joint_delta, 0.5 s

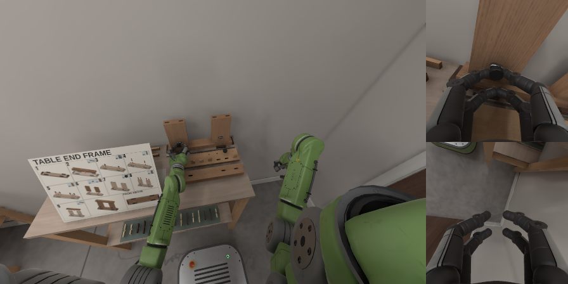R joints 35 -30 75 74 127 139 78, 400 -421 914, 14 -10 -99, 96 25 11, 20, tips 19 -18 147, 18 18 146, -18 18 147, -18 -18 147. L joints -18 -24 41 80 141 30 -46, 631 76 926, 97 -8 -25, 0 -95 32, 18, tips 19 16 146, 18 -18 146, -18 -5 142, -18 5 142. Torso joints 703. Base. Camera 109 -15 1547, 65 -11 -75, -17 -98 0

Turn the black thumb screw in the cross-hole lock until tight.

R500501500499500500500499i500500500m500500500r500500500 L427520531423126656195485t500483494i500524491m500510496r500490496 B500500500
